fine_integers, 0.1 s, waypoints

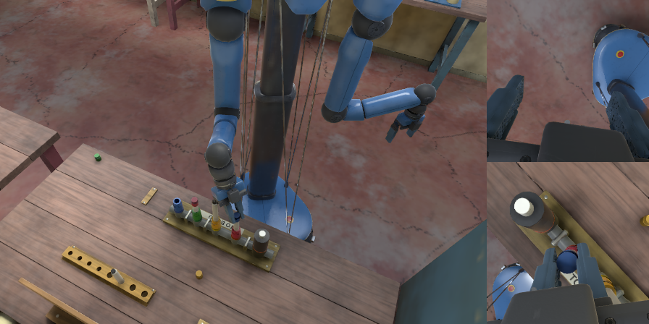R 470 -204 194, 44 22 -87, 45 -89 0, 22. L 106 500 142, 0 0 -100, 26 -97 0, 94. Base. Camera 980 -251 1135, -61 7 -79, 8 100 3
46960,-20431,19371,-28468,-6736,-7511,2214,10563,50005,14242,-31118,-4131,-44,9400,0,0,0

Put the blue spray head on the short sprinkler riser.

46929,-20377,19559,-28448,-6726,-7542,3614,10554,50012,14131,-31119,-4131,-46,9400,-1,66,1
